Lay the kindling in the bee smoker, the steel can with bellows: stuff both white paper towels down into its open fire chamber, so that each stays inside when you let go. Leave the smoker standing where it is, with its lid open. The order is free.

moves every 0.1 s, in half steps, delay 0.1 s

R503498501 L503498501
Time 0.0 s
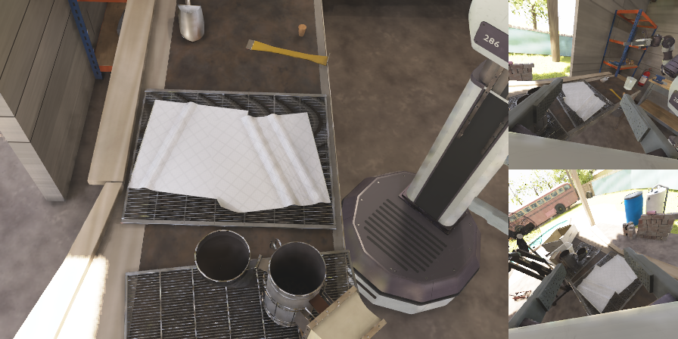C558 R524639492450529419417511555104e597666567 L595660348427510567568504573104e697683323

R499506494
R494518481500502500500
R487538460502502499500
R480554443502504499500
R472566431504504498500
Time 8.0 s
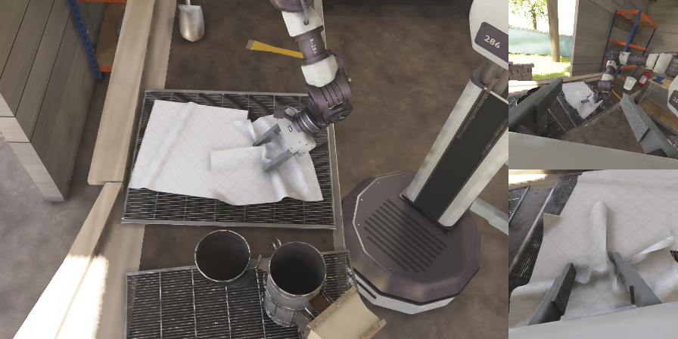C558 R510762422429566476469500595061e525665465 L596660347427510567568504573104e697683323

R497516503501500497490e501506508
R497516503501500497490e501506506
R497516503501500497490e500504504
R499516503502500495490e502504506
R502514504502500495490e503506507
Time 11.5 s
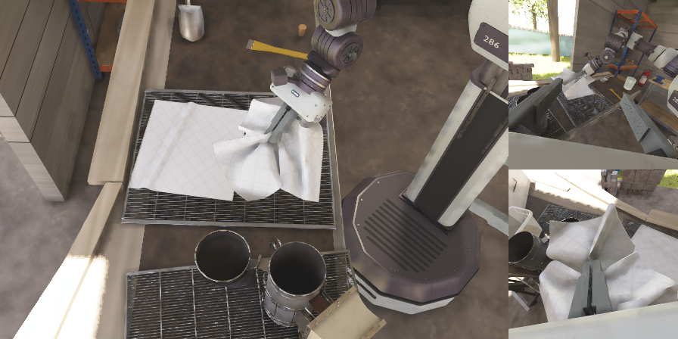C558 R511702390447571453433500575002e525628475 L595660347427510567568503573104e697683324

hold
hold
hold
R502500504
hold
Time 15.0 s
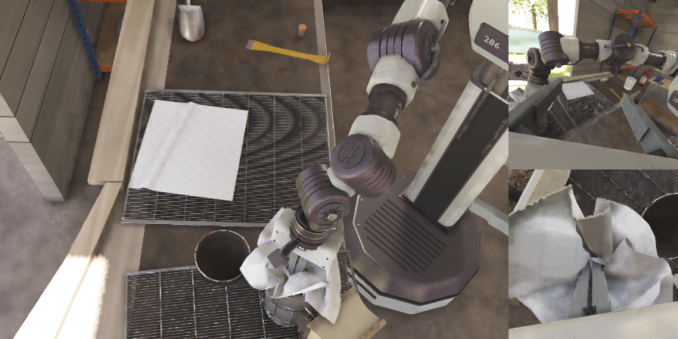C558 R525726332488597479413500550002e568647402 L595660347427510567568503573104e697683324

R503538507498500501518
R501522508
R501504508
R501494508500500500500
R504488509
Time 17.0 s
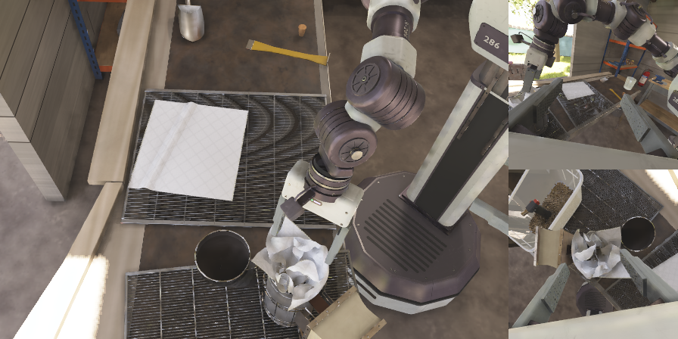C558 R526694334484594471413500550094e560621414 L595660347427510567568503573104e697683324

hold
hold
R501500508
R501500508
hold
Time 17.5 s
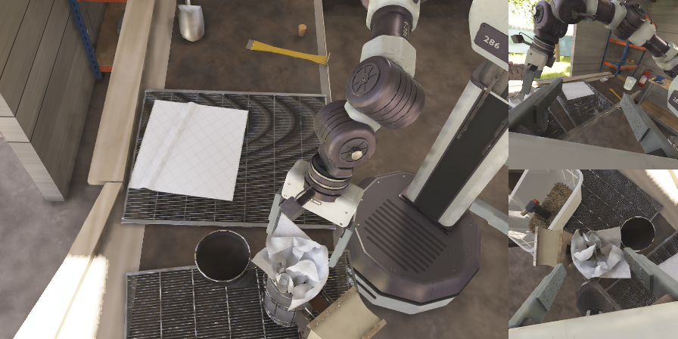C558 R526694334484594471413500550104e559621414 L595660347427510567568504573104e697683324

hold
R502508521504502498500
R502520536507502495500
R502532549510500493500
R501542552510500493500
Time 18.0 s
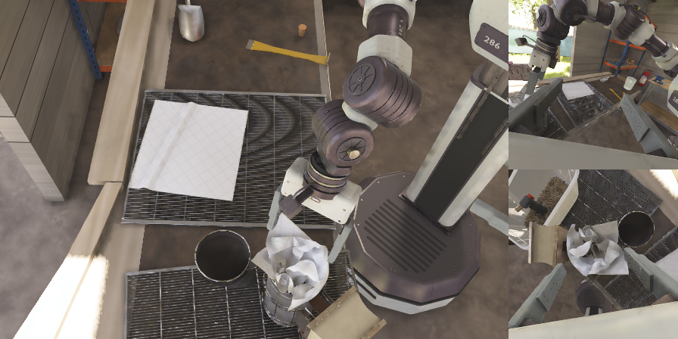C558 R526696338485596474414500551104e558621415 L595660347427510567568503573104e697683324

R500550541
R502554525504500498500
R501550513504500498500
R503544507
R502524504
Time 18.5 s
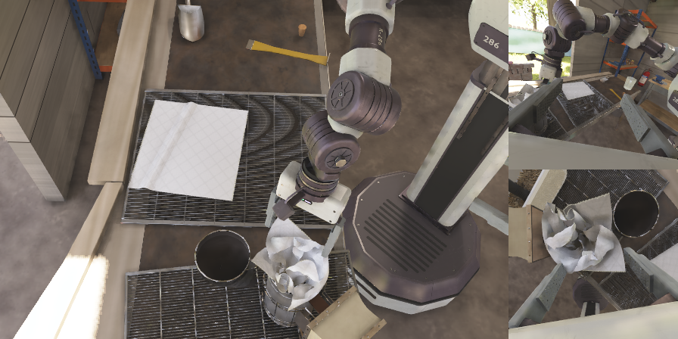C558 R526709344488597479414500551104e552625418 L595660347427510567568503573104e697683324

R502510506
hold
R501498506498500501485
hold
R501498502
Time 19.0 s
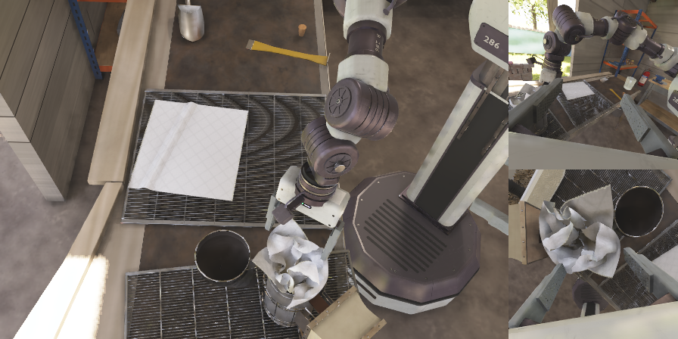C558 R526711344488597479414500551102e552627418 L595660347427510567568504573104e697683324

R501498502
hold
hold
R501498506500500500490
R500500504500500500490
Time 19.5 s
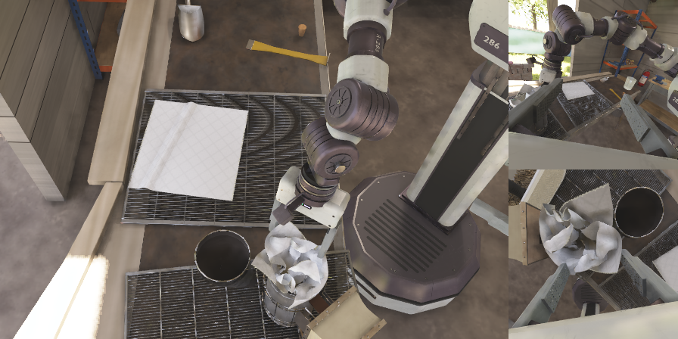C558 R526711344488597479414500551089e552627418 L595660347427510567568503573104e697683324

R500502504500500500490
R502504504500500500490
R502502504500500500490
R501504502500500500490
R501504502499500498490
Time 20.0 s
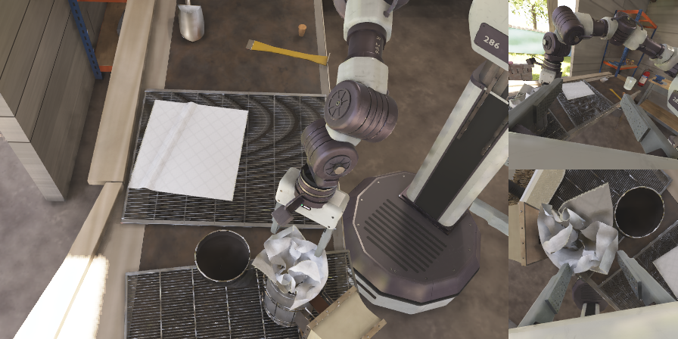C558 R526712344488597479414500551078e552628417 L595660347427510567568503573104e697683324

R502506504499500498490
R500504504500500500490
R500504504500500500490
R499504503500500500490
R499506503500500500490
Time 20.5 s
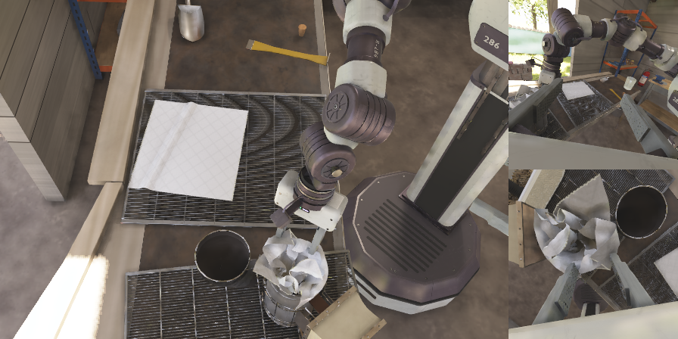C558 R526713343488597479414501551054e552629417 L595660347427510567568503573104e697683324

R502506504498500501490
R502502504498500501490
R502498504500500500490
R500496491500500500490
R500498476500500500490
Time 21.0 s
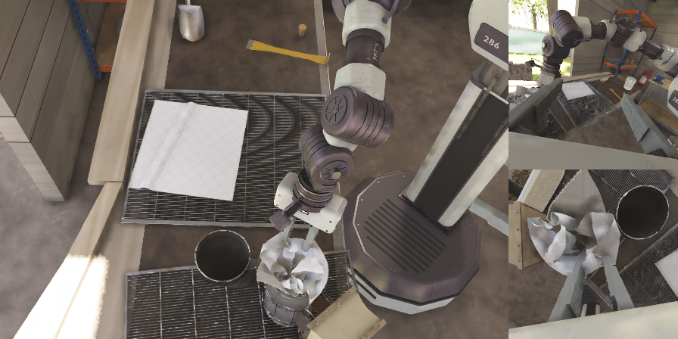C558 R526714343488597479414500551030e552630417 L595660347427510567568503573104e697683324

R498502466500500500490
R499508463500500500479
R501518471
R502532484
R500542496
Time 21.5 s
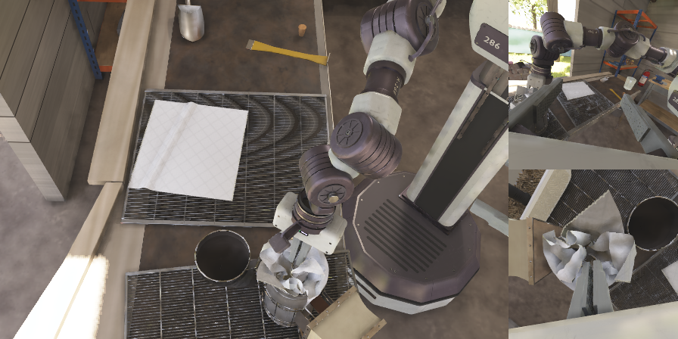C558 R525717334489597480414501550000e564638406 L595660347427510567568503573104e697683324

R499546503
R502546504
R502546504
R503544503
R503538503498500501520
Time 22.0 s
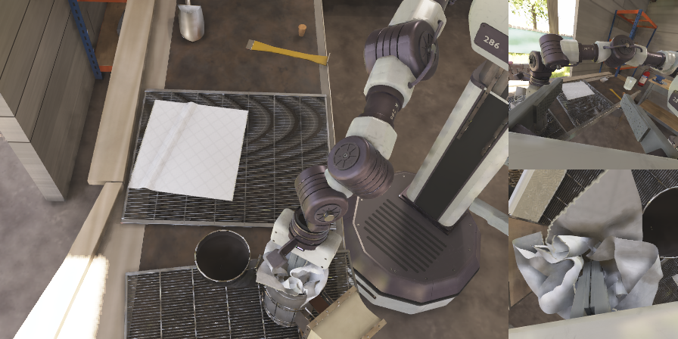C558 R525729333489597480414501550000e567648403 L595660347427510567568504573104e697683324

R502522506
R501506508
R502496510
R504490509
R503472512
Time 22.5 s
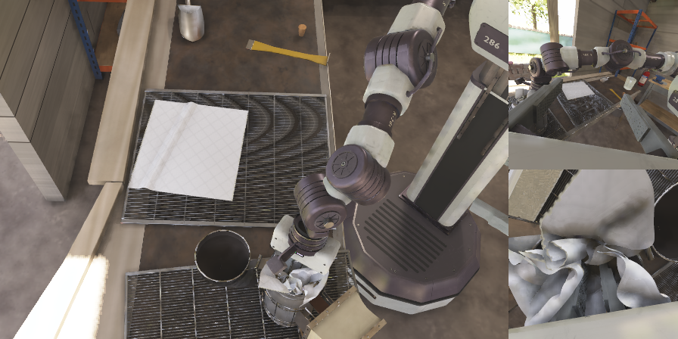C558 R525732332489597479414501550020e568652402 L595660347427510567568503573104e697683324

R506452513e496472502
R507426517e490450507
R511410519500500500503
R509398520
R508402518498500501532
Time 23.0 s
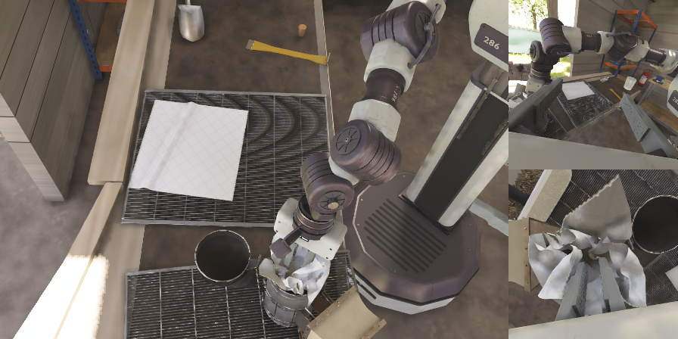C558 R526717333488597479414500551023e565641405 L595660347427510567568503573104e697683324

R505408511493500505500
R500418504492500506540
R500432504491500504540
R501446508493500503540
R504470509496500502540
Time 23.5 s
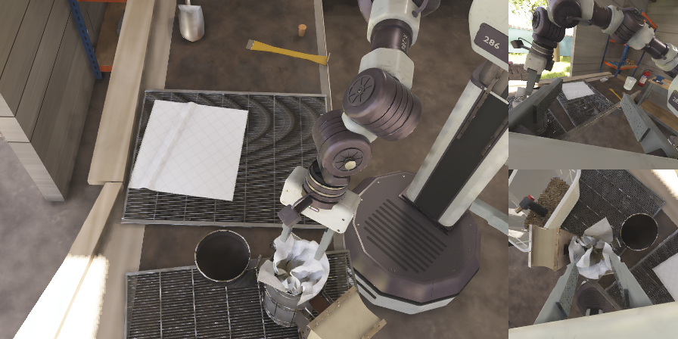C558 R526696334484595473414500550058e561625411 L595660347427510567568503573104e697683324

R503486507498500501540
R502498506500500500533
hold
hold
hold
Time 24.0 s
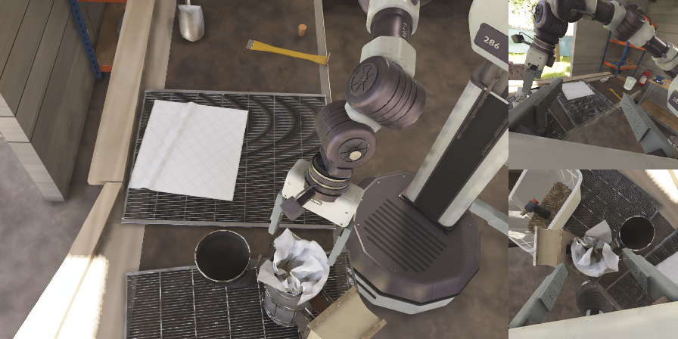C558 R526694334484595472414500551103e560622413 L595660347427510567568503573104e697683324

R500520504
R498540501
R495558498502500499500
R494560496
R497558497
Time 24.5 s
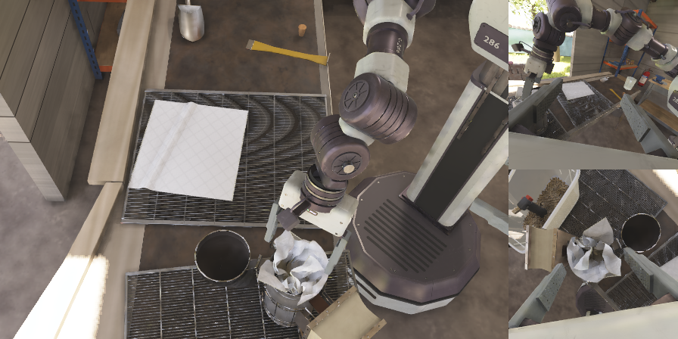C558 R525702333484595473414500550104e560627411 L595660347427510567568503573104e697683324

R496550502500500500500
R497528503
hold
hold
R503500507500500500485
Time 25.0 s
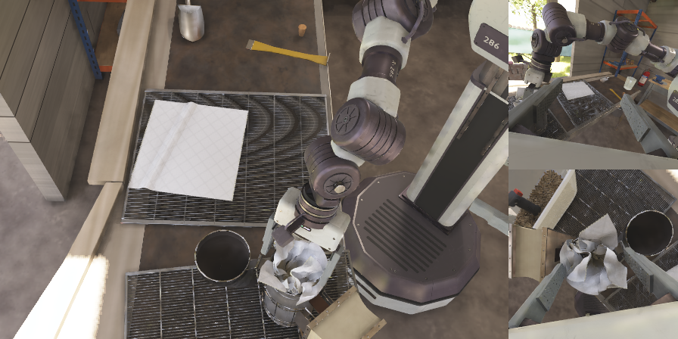C558 R524710332484595473414500550104e561634409 L595660347427510567568503573104e697683324

hold
R501500506
R501498506
hold
hold
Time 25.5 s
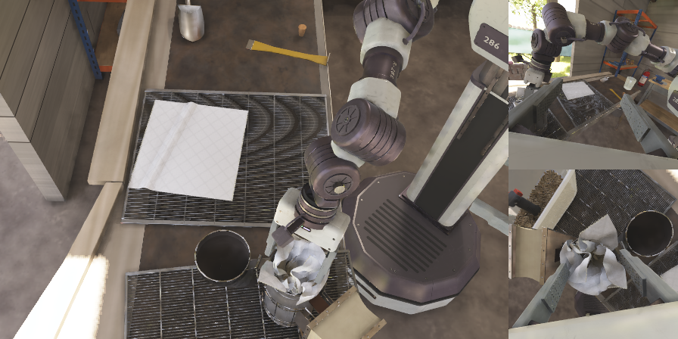C558 R524710332484595473414500550089e561634408 L595660347427510567568503573104e697683324

hold
hold
hold
hold
hold
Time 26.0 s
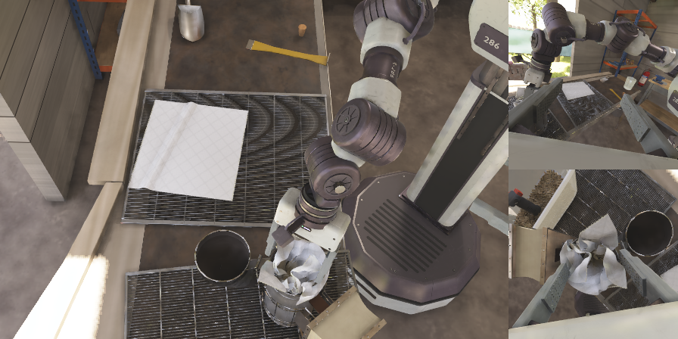C558 R524710332484595473414500550089e561634408 L595660347427510567568503573104e697683324

hold
hold
hold
hold
hold
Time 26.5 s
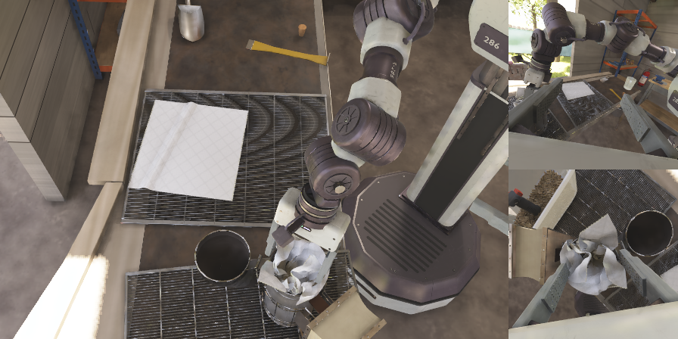C558 R524710332484595473414500550089e561634408 L595660347427510567568503573104e697683324

hold
hold
hold
hold
hold
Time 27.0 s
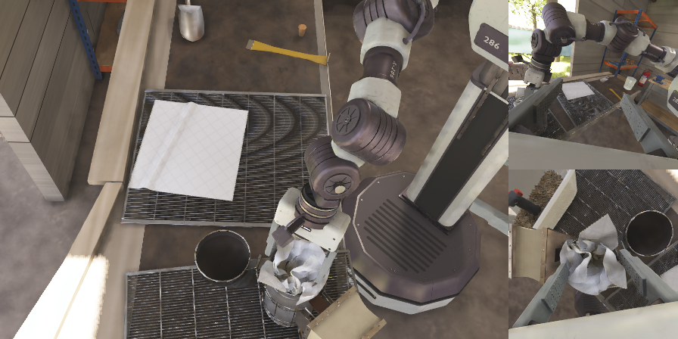C558 R524710332484595473414500550089e561634408 L595660347427510567568503573104e697683324

hold
hold
hold
hold
hold
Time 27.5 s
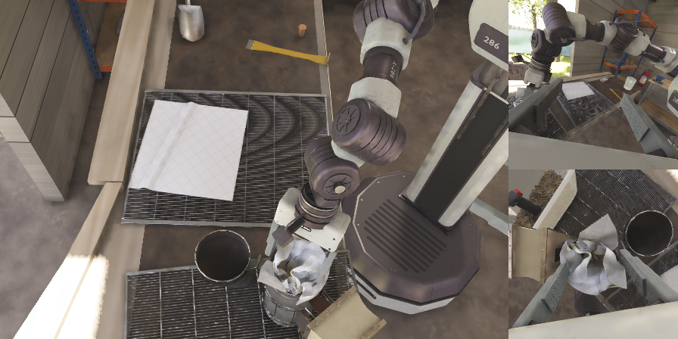C558 R524710332484595473414500550089e561634408 L595660347427510567568503573104e697683324

hold
hold
hold
hold
hold
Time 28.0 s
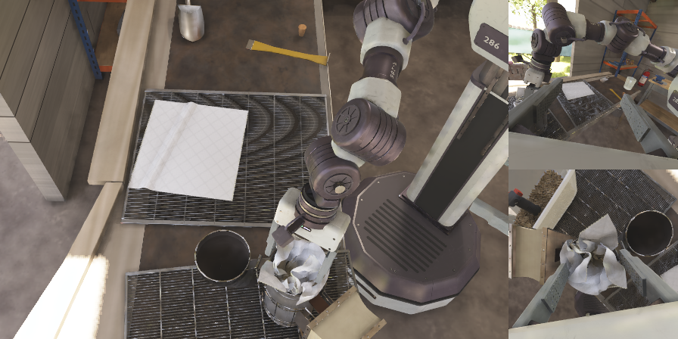C558 R524710332484595473414500550089e561634408 L595660347427510567568503573104e697683324

hold
hold
hold
hold
hold
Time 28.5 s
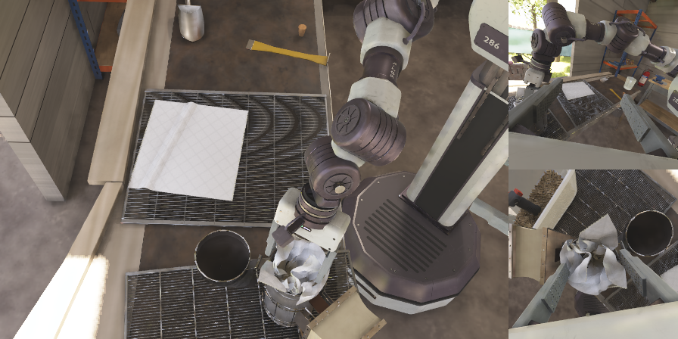C558 R524710332484595473414500550089e561634408 L595660347427510567568503573104e697683324

hold
hold
hold
hold
hold
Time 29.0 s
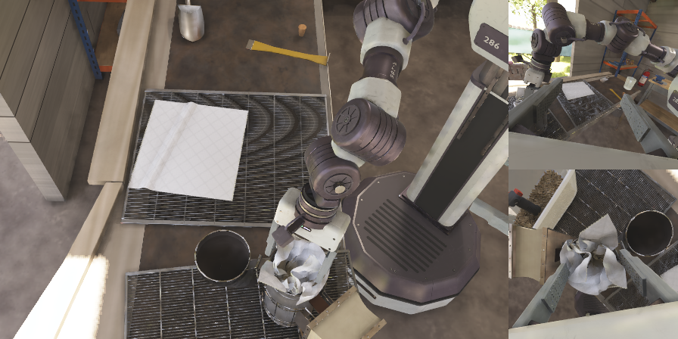C558 R524710332484595473414500550089e561634408 L595660347427510567568503573104e697683324

hold
hold
hold
hold
hold
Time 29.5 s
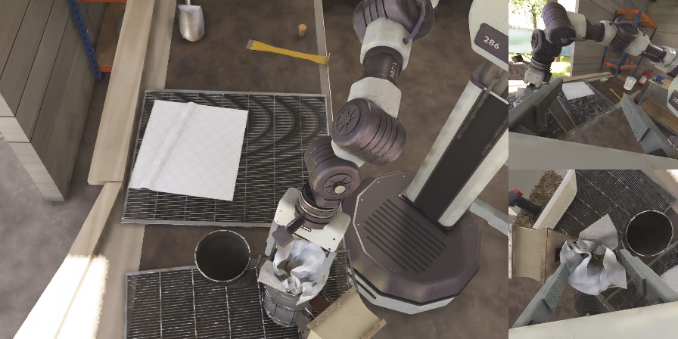C558 R524710332484595473414500550089e561634408 L595660347427510567568503573104e697683324

hold
hold
hold
hold
R501498506500500500490
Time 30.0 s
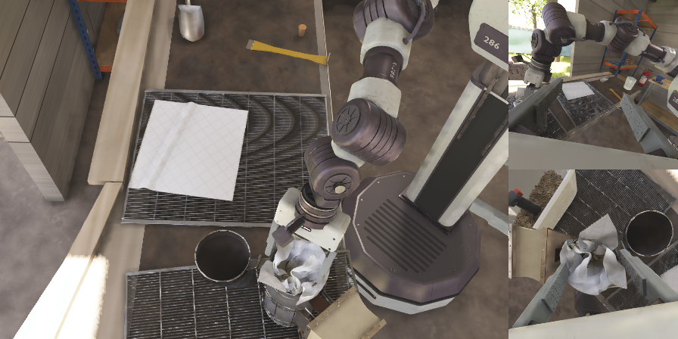C558 R524710332484595473414500550089e561634408 L595660347427510567568503573104e697683324

R501502506500500500490
R502504506500500500490
R502506506500500500490
R502504504500500500490
R502506506500500500490
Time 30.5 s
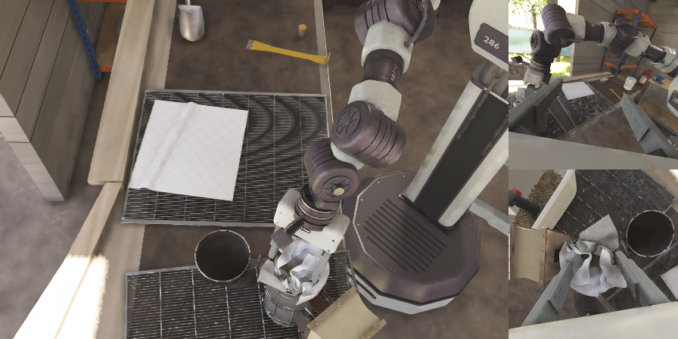C558 R524711332484595474414500550069e562635408 L595660347427510567568503573104e697683324

R502506506500500500490
R501506506498500501490
R500504504498500501490
R501504506500500500490
R502506506500500500490
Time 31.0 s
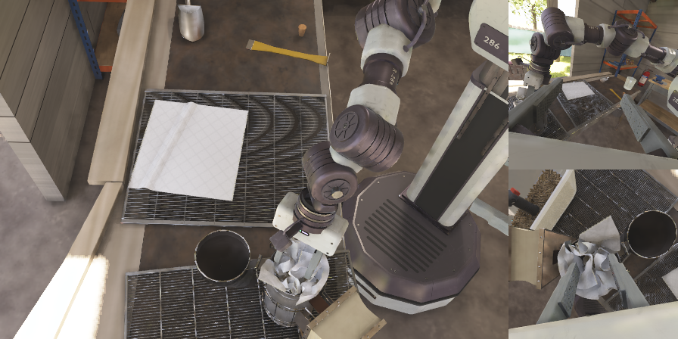C558 R524713331484595473414500550045e562636407 L595660347427510567568503573104e697683324

R502506506500500500490
R501506506499500498490
R501502506499500498490
R501500508500502500490
R504512509500500500490
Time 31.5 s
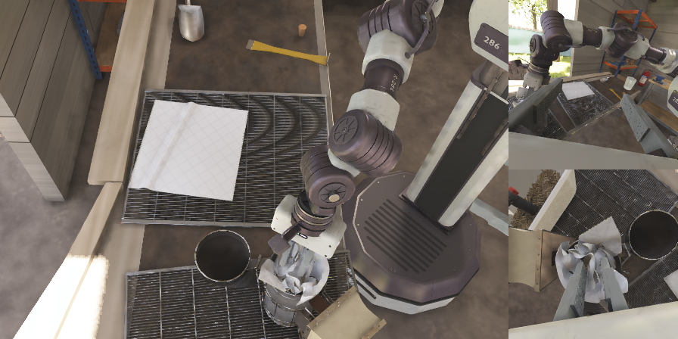C558 R523714331485595473414500550020e563638406 L595660347427510567568503573104e697683324

R506530508498500501490
R506542508498500501493
R504546509
R504548509500500500495
R504548509
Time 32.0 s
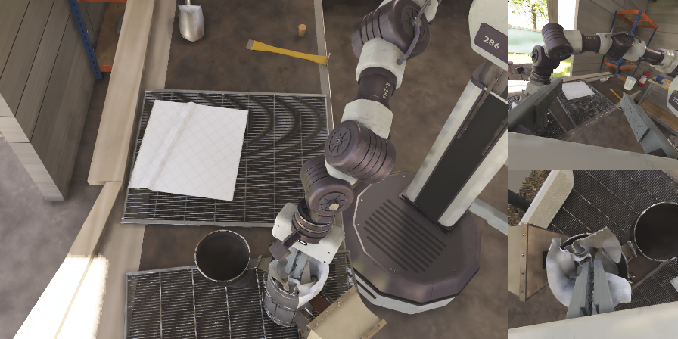C558 R524723331484595473414500550004e561642407 L595660347427510567568503573104e697683324

R506544508
R506538508500500500518
R503524507
R503506507
R503494507
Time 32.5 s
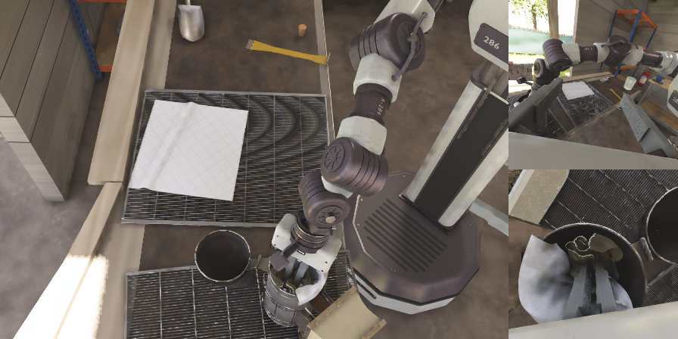C558 R525732331485595474414500550014e562649406 L595660347427510567568503573104e697683324

R501488508
R503474512
R506454515
R509428520
R510412522500500500503
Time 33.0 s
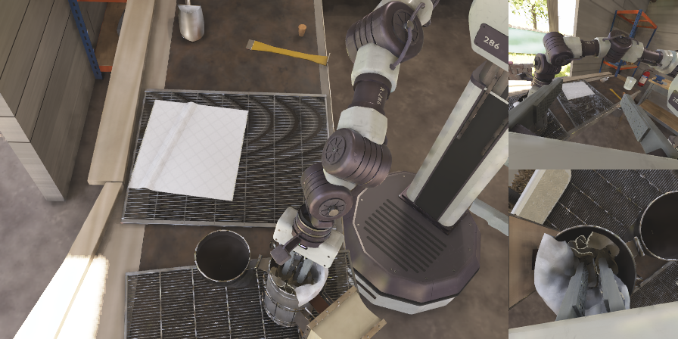C558 R525726332484595473414500550020e560645408 L595660347427510567568503573104e697683324

R509404520498500501500
R508404514496500502533
R503410507493500503500
R500418500491500504540
R498430501491500504540
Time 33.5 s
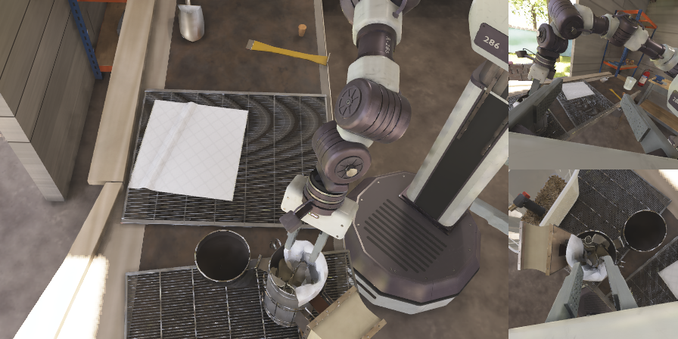C558 R526703334482594470414500550040e555628415 L595660347427510567568503573104e697683324

R501446506493500505540
R501470508496500502540
R502488506498500501540
R502498504500500500532
hold
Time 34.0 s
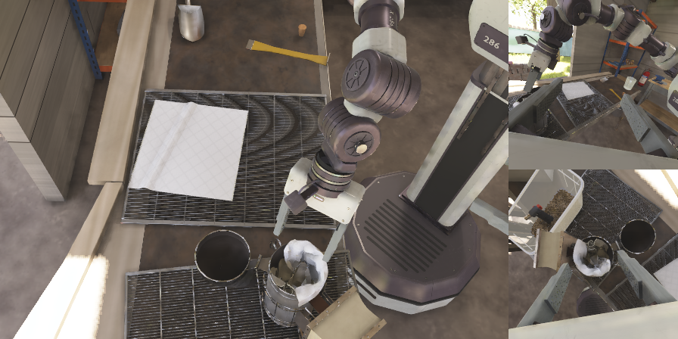C558 R526694334480592466414500551085e553621419 L595660347427510567568503573104e697683324

hold
hold
R500504504499504498495
R500508504500508496489
R502514504500510496500
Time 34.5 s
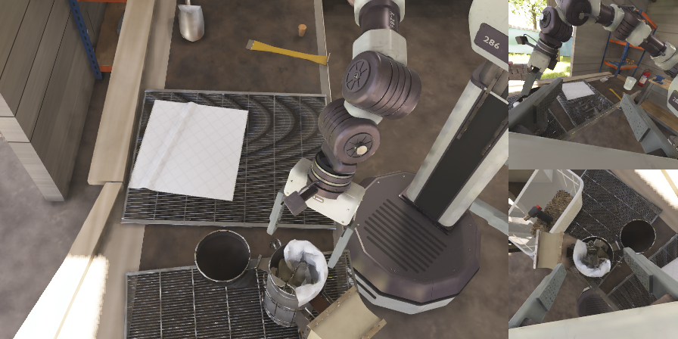C558 R526695334480592466414500552101e554622418 L595660347427510567568504573104e697683324

R501514502500510496489
R501514502500510496500
R502512504500510496493
R502512504500510496500
R502514504500510496493
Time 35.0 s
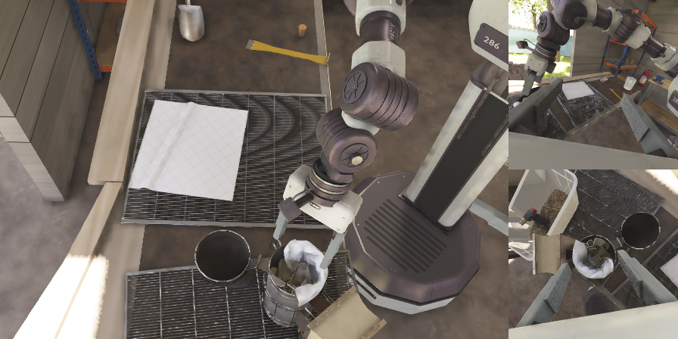C558 R526698333481593469419504559081e555625416 L595660347427510567568503573104e697683324

R502514504500510496500
R502514504500510496492
R500512504500510496500
R500512504500510496492
R502514504500510496500
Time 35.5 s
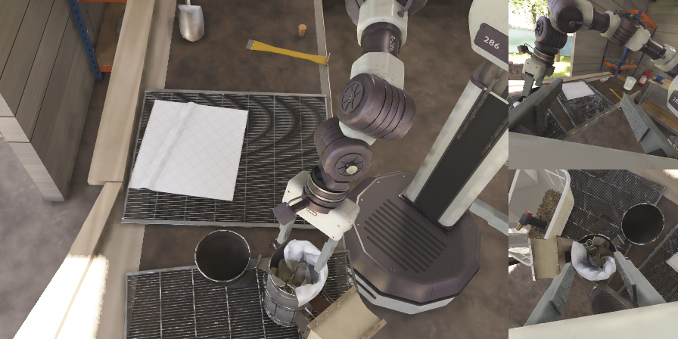C558 R526702333483594471425506566067e557628413 L595660347427510567568503573104e697683324

R502514504500510496493
R502512504500510496500
R502512504500510496493
R502514506500510496500
R502518506498510496496
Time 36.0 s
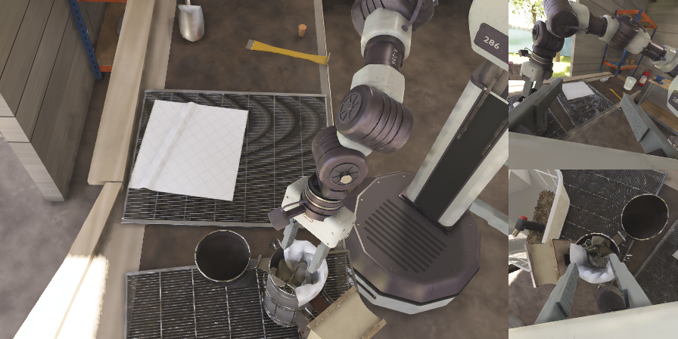C558 R526705332484595473431509572051e560631410 L595660347427510567568503573104e697683324

R502526506499508498500
R502536506499504498500
R502542506
R501540506500502500487
R501526506
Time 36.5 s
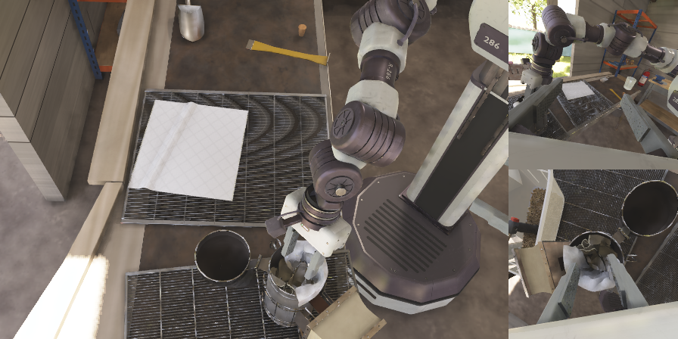C558 R526714332485595473435511575047e560637408 L595660347427510567568503573104e697683324

R502510506500500500480
R502502506
R503506507500500500484
R501518506
R501530506500500500481
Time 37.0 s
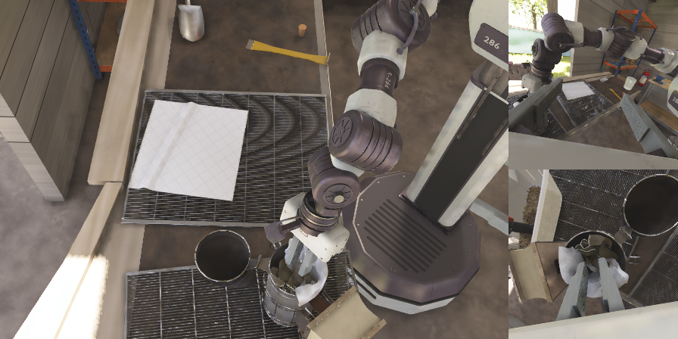C558 R526717332484595474435510575015e561639407 L595660347427510567568504573104e697683324

R501526506
R501512506
hold
R503500507
R502510504
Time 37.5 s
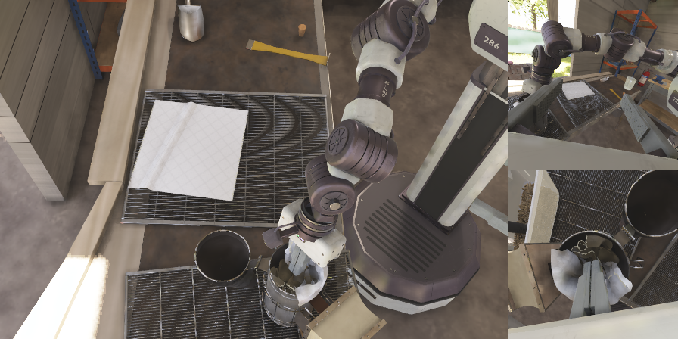C558 R525721331484595474435510575000e561643407 L595660347427510567568503573104e697683324

R498522501
R498532501
R496536502
R497536503
R500530504498500501520
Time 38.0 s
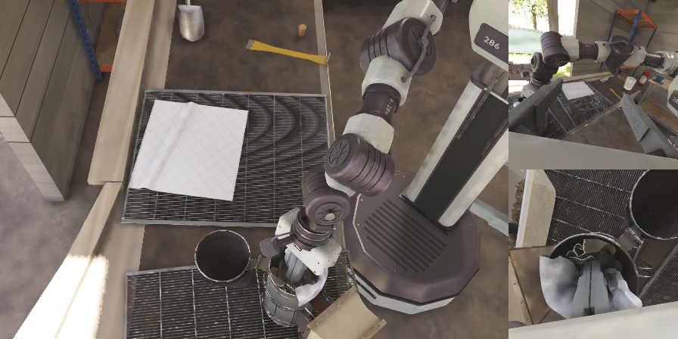C558 R524728330485595474435510575000e566649404 L595660347427510567568503573104e697683324

R501516508
hold
R502494510
R502488510
R505472511
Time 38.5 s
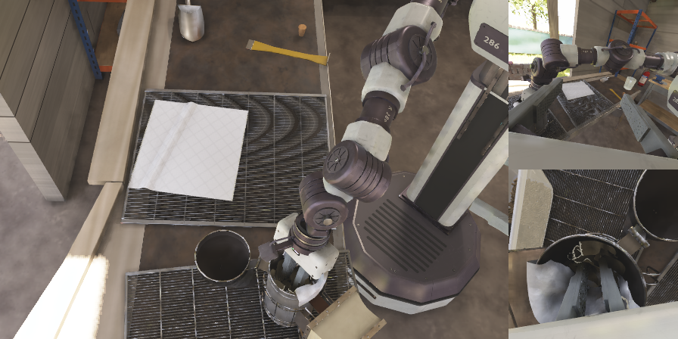C558 R524731330484595473435510575020e567652403 L595660347427510567568504573104e697683324

R507454517
R511430521
R510414524500500500503
R510404522498500501500
R510404518496500502533
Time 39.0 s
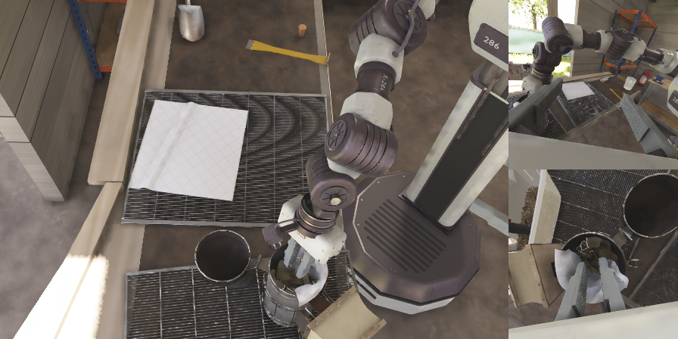C558 R525716332484595473435510575023e560641408 L595660347427510567568503573104e697683324

R506410508494500502500
R501420502491500504540
R499434503491500504540
R501448506493500503540
R501470508496500502540
